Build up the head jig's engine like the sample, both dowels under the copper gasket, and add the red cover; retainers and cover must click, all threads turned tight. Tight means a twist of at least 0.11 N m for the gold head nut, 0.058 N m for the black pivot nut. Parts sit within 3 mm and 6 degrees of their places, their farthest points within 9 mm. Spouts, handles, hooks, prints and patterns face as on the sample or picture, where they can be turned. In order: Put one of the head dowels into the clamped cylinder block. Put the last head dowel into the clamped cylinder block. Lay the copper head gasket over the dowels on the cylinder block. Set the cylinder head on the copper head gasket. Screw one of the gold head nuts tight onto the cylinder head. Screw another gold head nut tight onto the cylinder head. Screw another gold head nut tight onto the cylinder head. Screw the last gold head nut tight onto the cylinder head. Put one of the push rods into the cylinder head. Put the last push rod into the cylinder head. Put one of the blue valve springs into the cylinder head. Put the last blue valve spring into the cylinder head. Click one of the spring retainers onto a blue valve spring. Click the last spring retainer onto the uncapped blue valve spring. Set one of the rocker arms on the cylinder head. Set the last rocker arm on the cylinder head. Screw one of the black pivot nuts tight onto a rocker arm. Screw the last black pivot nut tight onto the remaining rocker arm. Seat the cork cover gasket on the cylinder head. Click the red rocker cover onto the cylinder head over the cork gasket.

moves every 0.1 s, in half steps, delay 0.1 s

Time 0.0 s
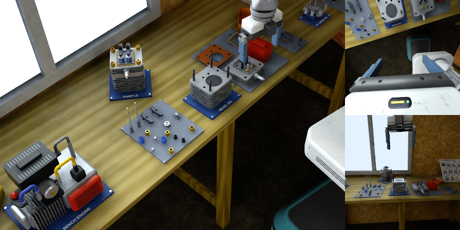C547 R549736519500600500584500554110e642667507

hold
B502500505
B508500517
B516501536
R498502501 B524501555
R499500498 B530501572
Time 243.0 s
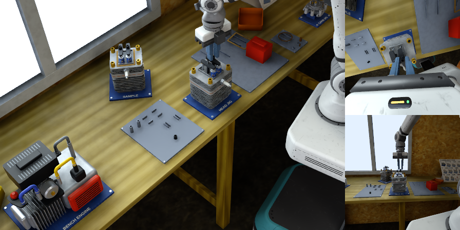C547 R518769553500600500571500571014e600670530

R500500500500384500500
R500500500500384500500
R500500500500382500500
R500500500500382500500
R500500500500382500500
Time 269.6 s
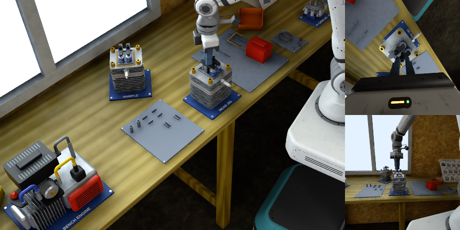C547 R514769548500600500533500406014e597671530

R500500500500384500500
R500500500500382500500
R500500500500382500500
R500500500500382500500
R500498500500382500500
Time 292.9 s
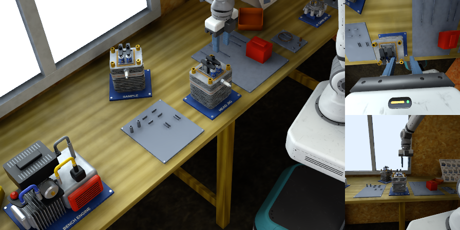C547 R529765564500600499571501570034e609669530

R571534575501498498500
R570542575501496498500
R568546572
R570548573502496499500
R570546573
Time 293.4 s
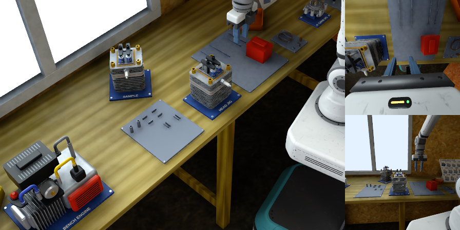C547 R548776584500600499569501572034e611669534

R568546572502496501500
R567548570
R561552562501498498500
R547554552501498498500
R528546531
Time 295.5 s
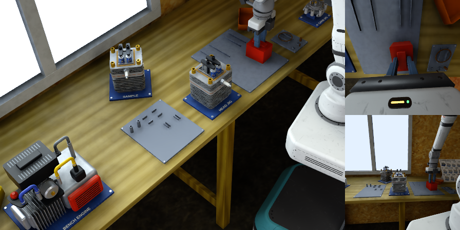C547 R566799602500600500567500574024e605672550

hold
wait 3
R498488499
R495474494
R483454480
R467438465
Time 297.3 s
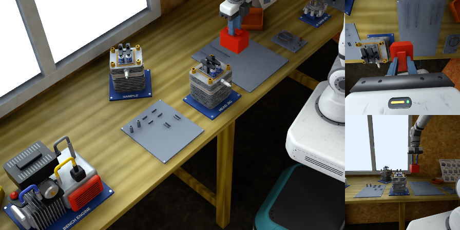C547 R535756570500600501571499571023e614668529

R434450433498502499500
R431464430498502501500
R434484433
R446502442500502500500
R467518465
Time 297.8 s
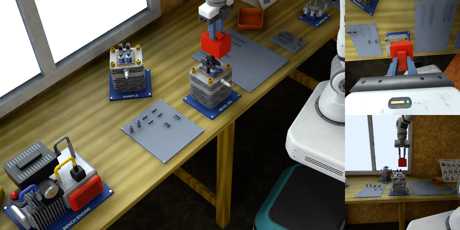C547 R518748552501600500572499569023e606669529

R486524485
R499516498
hold
hold
hold
R502506501
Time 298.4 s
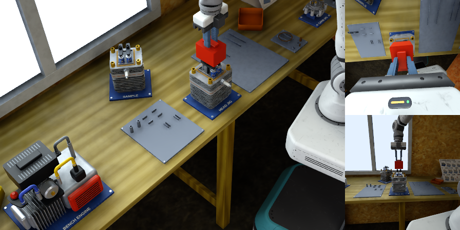C547 R516752550501600500572499569023e604669529

R500514500
R500518500
R500520500
R500526500
R500532500
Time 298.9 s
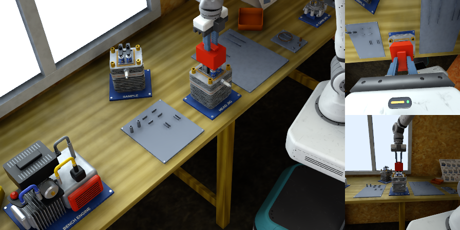C547 R516757550501600500572499569023e603670529

R500536500499502502500
R502534501
R502526501500500500500
R500520500
R498516499
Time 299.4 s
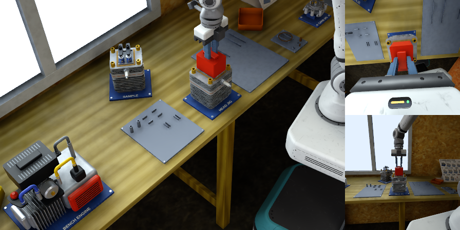C547 R516765550500600500573500569023e600670530

R500516500
R500516500
R500518500
R500524500
R501528498
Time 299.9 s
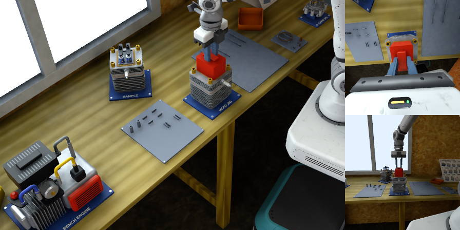C547 R516767550500600500572500569023e599670530

hold
hold
R501520498
R501512498
R501504498
R501498498
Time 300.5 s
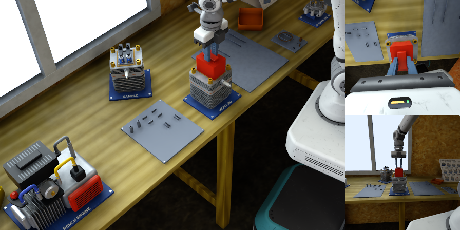C547 R516767550500600500572500569023e600670530

R501496498
hold
hold
R501496498498500499510
R501496498498500499509
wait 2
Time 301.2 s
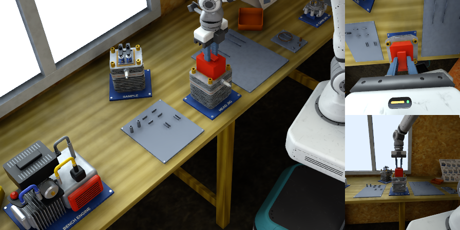C547 R516766550500600500572500569032e600670530

hold
hold
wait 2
R500492500
R500480500
R500462500
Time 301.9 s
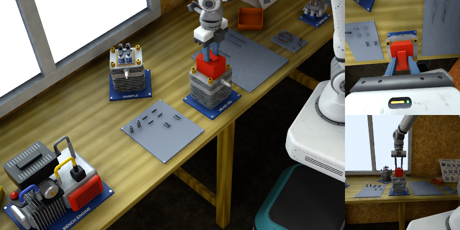C547 R516765550500600499572500569032e601670530

R500448500
R500440500
R500442500
R500456500
R500474500
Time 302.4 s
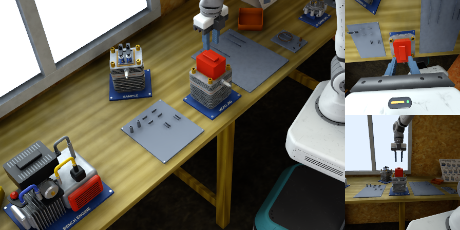C547 R516751550500600499572501569032e605669529

R500488500
hold
hold
hold
hold
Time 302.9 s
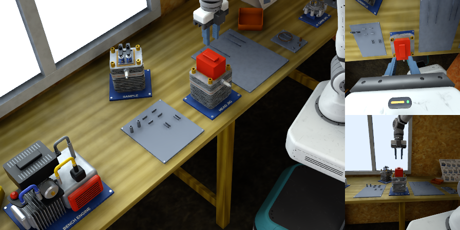C547 R516749550500600499572500569032e605669529

hold
hold
hold
hold
hold
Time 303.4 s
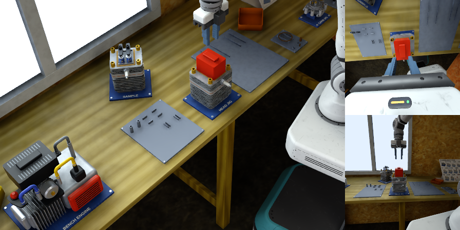C547 R516749550500600499572500569032e605669529

done
